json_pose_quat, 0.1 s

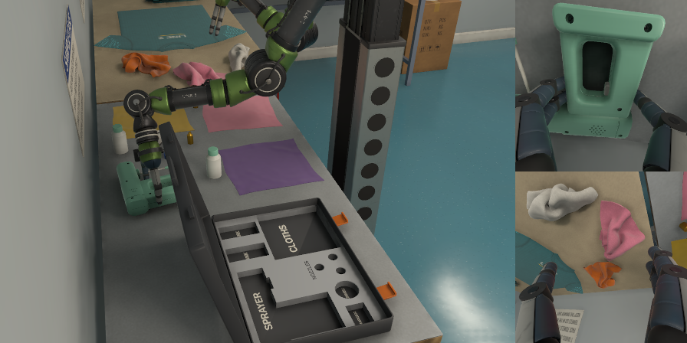R 278 -549 243, 18 -29 -94, 36 91 -21, 126, tips 0 -75 146, 12 74 147, -12 74 147. L 590 249 42, 0 0 -100, -16 99 0, 86, tips 0 51 145, 12 -52 146, -12 -52 146. Base. Camera 563 1454 884, -18 -81 -56, -98 22 0
{"right": {"position": [0.278, -0.549, 0.243], "rotation": [0.115, 0.169, 0.971, -0.127], "gripper": 0.126, "thumb": [0.000, -0.075, 0.146], "index": [0.012, 0.074, 0.147], "middle": [-0.012, 0.074, 0.147]}, "left": {"position": [0.590, 0.249, 0.042], "rotation": [0.001, 0.079, -0.997, 0.001], "gripper": 0.086, "thumb": [0.000, 0.051, 0.145], "index": [0.012, -0.052, 0.146], "middle": [-0.012, -0.052, 0.146]}, "base": [0.000, 0.000, 0.000]}

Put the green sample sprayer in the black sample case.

{"left": {"position": [0.590, 0.249, 0.055], "rotation": [0.000, 0.079, -0.997, 0.000], "gripper": 0.071, "thumb": [0.000, 0.013, 0.138], "index": [0.012, -0.018, 0.142], "middle": [-0.012, -0.018, 0.142]}}
